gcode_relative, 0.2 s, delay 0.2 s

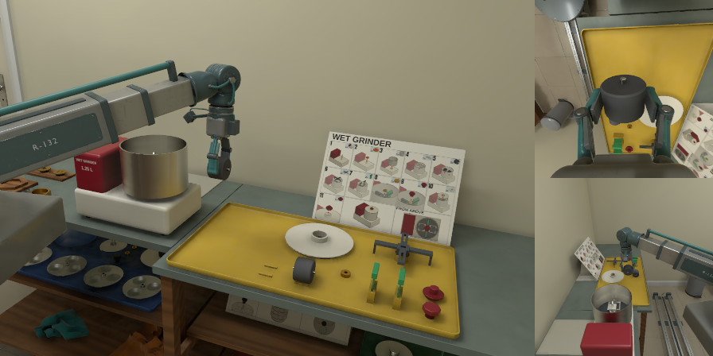R 465 431 245, -1 -7 -100, 21 98 -7, 59. Base. Camera 722 -640 654, -11 92 -37, 99 14 5

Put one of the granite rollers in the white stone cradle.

G91 G1 X-42.9 Y27.4 Z20.8 A0.7 B-0.2 C0.0 S49.0
